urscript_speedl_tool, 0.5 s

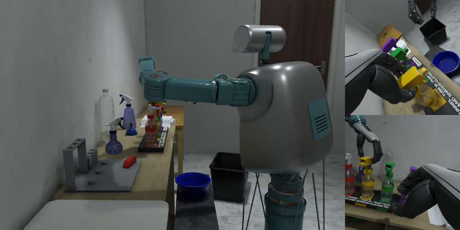R 96 275 1654, -42 77 -48, -91 -35 24, 32, tips 15 24 124, 21 70 125, 4 71 125. L -93 252 1499, 0 100 2, -10 2 -99, 36, tips 15 -21 124, 24 -72 126, 6 -72 126. Base. Camera 1225, 0 21 98, 100 2 0

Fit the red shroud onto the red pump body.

speedl(in_tool([0.000, 0.000, 0.000, 0.00, 0.00, 0.00]), a=5) # right
rq_move(171) # right
set_thumb([0.000, 0.000, 0.000]) # right
set_index([0.000, 0.000, 0.000]) # right
set_middle([0.000, 0.000, 0.000]) # right
speedl(in_tool([-0.004, 0.004, -0.038, 0.00, -0.02, -0.02]), a=5) # left
rq_move(159) # left
set_thumb([0.000, 0.000, 0.000]) # left
set_index([0.000, 0.000, 0.000]) # left
set_middle([0.000, 0.000, 0.000]) # left
set_base([0.000, 0.000, 0.000])
